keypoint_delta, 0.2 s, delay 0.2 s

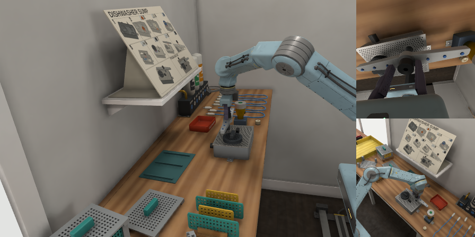R 177 440 1116, 0 100 1, 32 -1 95, 45. Camera 572, -3 37 93, 100 9 0

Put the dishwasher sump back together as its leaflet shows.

R480500500559500504446502490
